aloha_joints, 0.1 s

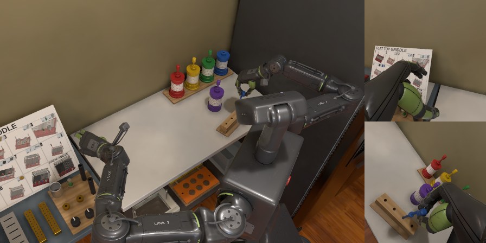R joints 86 132 -84 128 99 -53 -9, 241 -489 1026, 1 0 -100, 100 5 1, 9, tips 15 29 124, 24 53 126, 6 53 125, -10 42 56, -22 42 51. L joints 107 43 -113 107 30 -42 124, 606 93 1085, 39 -52 -76, -92 -25 -30, 80, tips 15 1 124, 23 -95 125, 6 -94 125, -10 -40 66, -22 -39 60. Torso joints 443. Base. Camera -28 694 2148, 28 -60 -75, -88 -48 5
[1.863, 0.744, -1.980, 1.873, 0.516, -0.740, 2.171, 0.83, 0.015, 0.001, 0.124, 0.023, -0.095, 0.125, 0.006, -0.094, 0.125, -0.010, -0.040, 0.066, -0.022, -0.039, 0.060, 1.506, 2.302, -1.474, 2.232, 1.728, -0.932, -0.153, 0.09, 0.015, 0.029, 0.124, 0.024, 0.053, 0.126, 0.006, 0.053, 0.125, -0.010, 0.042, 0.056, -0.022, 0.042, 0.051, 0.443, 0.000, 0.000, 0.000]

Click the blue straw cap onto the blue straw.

[1.863, 0.744, -1.980, 1.873, 0.516, -0.740, 2.171, 0.84, 0.015, 0.001, 0.124, 0.024, -0.095, 0.125, 0.006, -0.095, 0.125, -0.010, -0.040, 0.066, -0.021, -0.039, 0.059, 1.504, 2.301, -1.476, 2.234, 1.724, -0.929, -0.149, 0.00, 0.017, 0.043, 0.120, 0.022, 0.046, 0.123, 0.006, 0.046, 0.122, -0.010, 0.042, 0.057, -0.021, 0.042, 0.051, 0.443, 0.000, 0.000, 0.000]
